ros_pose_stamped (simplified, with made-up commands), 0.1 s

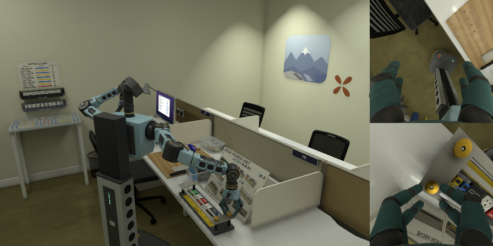R 17 -713 839, -1 0 -100, -11 99 0, 31, tips 18 -24 131, 19 24 131, -19 23 131, -19 -23 131. L 309 321 1127, 0 1 -100, 34 -94 -1, 112, tips 19 66 131, 19 -66 131, -19 -66 131, -19 66 131. Base. Camera -1107 -1225 1672, 79 55 -28, 57 -82 -2
right_pose: {position: {x: 0.0169, y: -0.7125, z: 0.8386}, orientation: {x: 0.054, y: -0.999, z: 0.000, w: 0.004}}
right_gripper: {position: 0.0312}
right_thumb: {thumb_x: 0.0182, thumb_y: -0.0237, thumb_z: 0.1305}
right_index: {index_x: 0.0186, index_y: 0.0238, index_z: 0.1309}
right_middle: {middle_x: -0.0186, middle_y: 0.0231, middle_z: 0.1308}
right_ring: {ring_x: -0.0186, ring_y: -0.0234, ring_z: 0.1308}
left_pose: {position: {x: 0.3088, y: 0.3215, z: 1.1268}, orientation: {x: -0.985, y: -0.174, z: -0.002, w: 0.003}}
left_gripper: {position: 0.1117}
left_thumb: {thumb_x: 0.0186, thumb_y: 0.0661, thumb_z: 0.1311}
left_index: {index_x: 0.0186, index_y: -0.0661, index_z: 0.1310}
left_middle: {middle_x: -0.0186, middle_y: -0.0661, middle_z: 0.1310}
left_ring: {ring_x: -0.0186, ring_y: 0.0661, ring_z: 0.1310}
base: {forward: 0.0000, left: 0.0000, turn_left: 0.000}

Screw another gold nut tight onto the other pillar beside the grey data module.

right_pose: {position: {x: 0.0171, y: -0.7095, z: 0.8379}, orientation: {x: 0.131, y: -0.991, z: -0.001, w: 0.004}}
right_gripper: {position: 0.0314}
right_thumb: {thumb_x: 0.0182, thumb_y: -0.0235, thumb_z: 0.1305}
right_index: {index_x: 0.0186, index_y: 0.0237, index_z: 0.1307}
right_middle: {middle_x: -0.0186, middle_y: 0.0234, middle_z: 0.1309}
right_ring: {ring_x: -0.0186, ring_y: -0.0237, ring_z: 0.1308}
left_pose: {position: {x: 0.3087, y: 0.3213, z: 1.1269}, orientation: {x: -0.985, y: -0.174, z: -0.001, w: 0.003}}
base: {forward: 0.0001, left: 0.0001, turn_left: 0.000}
